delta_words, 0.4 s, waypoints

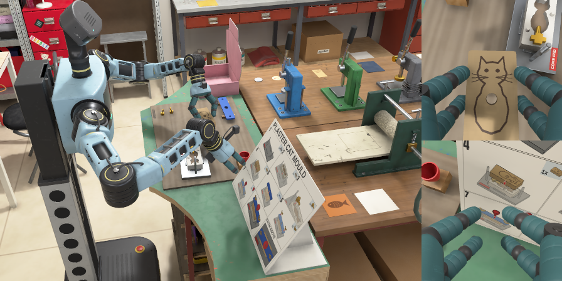R 61 895 1166, 49 82 29, 51 0 -86, 21, tips 19 -18 131, 19 18 131, -19 18 131, -19 -19 131. L -45 928 1538, 18 82 -54, -95 0 -32, 45, tips 19 31 131, 19 -31 131, -19 -34 131, -19 34 131. Base. Camera 1903, -1 57 82, 100 2 0

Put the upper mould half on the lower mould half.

R right 0 tipaway 0 open 1t500500499i500500500m500500500r500499500 L left 30 up 36 near 124 tipnear 1 cw 8 open 1t500501500i500500500m500524494r500477494 B500500500
